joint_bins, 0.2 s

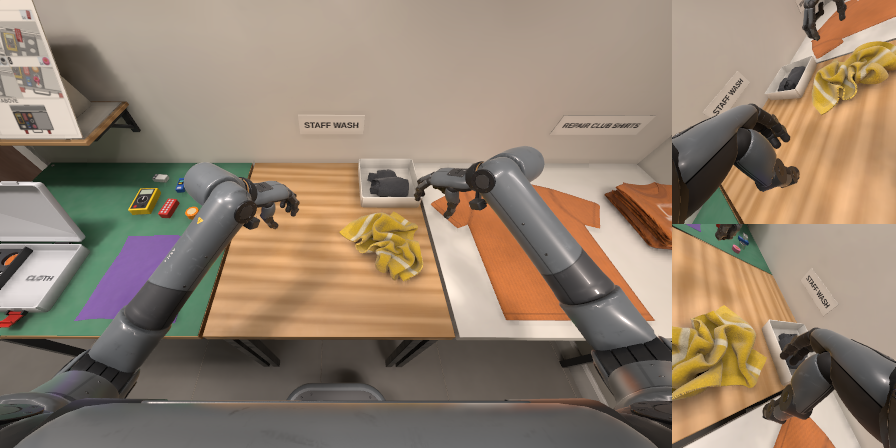R joints 14 46 -12 110 57 -69 -14, 579 -263 928, 6 -2 -100, 75 66 3, 72, tips 17 2 124, 27 90 125, 6 91 124, -13 40 67. L joints 11 32 -20 121 38 -75 -1, 533 138 927, 5 -3 -100, -76 64 -6, 40, tips 17 -19 123, 26 -75 125, 6 -76 124, -15 -75 121. Torso joints 688. Base. Head 0 53. Camera 125 0 1435, 61 0 -80, 0 -100 0

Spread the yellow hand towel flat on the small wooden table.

139 124 115 118 126 129 120 167 128 130 128 127 126 128 128 125 128 128 128 128 141 117 109 114 119 132 131 105 128 128 128 128 128 128 128 128 128 128 128 128 128 128 128 128 128 128
